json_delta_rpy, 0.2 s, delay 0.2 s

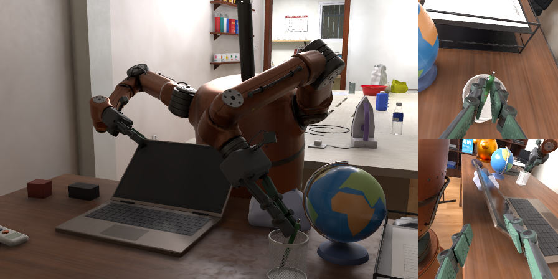R 334 -288 162, 26 89 -38, 89 -8 44, 60. L 776 339 123, 18 68 -71, 97 -26 0, 11. Camera 1645 552 476, -89 -40 -19, -41 91 0

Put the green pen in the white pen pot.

{"right": {"position": {"x": 10.5, "y": -0.5, "z": 1.7}}, "left": {"position": {"x": -0.3, "y": -0.3, "z": 0.2}, "grip": 0.22}}
